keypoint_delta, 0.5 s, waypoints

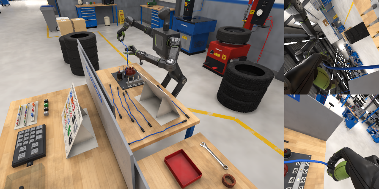R -226 517 1708, 4 100 -4, -100 4 -5, 9, tips 14 34 124, 23 57 125, 6 59 125, -10 42 56, -22 42 51. L -171 572 1529, -99 3 13, -13 15 -98, 44, tips 15 -17 124, 23 -76 126, 6 -76 126, -10 -41 66, -21 -40 59. Base. Camera 1708, 0 59 81, 100 0 0

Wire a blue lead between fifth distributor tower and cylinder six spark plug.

R500500500491500500509499501t503518494i499492497m500492496r500500500l501500500 L531499497501499505500500496t500500500i500500500m500501500r500500500l501500499 B500500500
